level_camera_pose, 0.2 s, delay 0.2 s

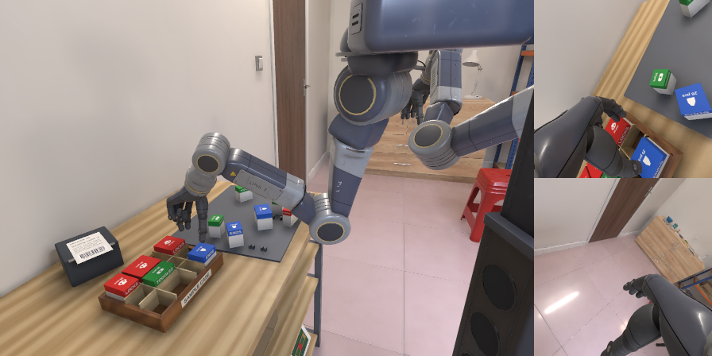R 463 201 972, 0 100 0, 2 0 100, 96, tips 15 -12 123, 21 106 124, 4 106 125, -13 107 122, -28 104 102. L -202 381 633, -9 98 -16, 67 -6 -74, 74, tips 15 -2 125, 24 -91 125, 7 -91 125, -10 -40 64, -21 -39 57. Base. Camera 1259, -2 37 93, 100 5 0
R616550493500600500502500600096t500500500i500500500m500500500r500500500l500500500 L450595408491598484567494426074t500500500i500500500m500500500r500500500l500500500 B500500500

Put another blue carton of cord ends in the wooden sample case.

L471596431495600492543495410074r500500502l500500502
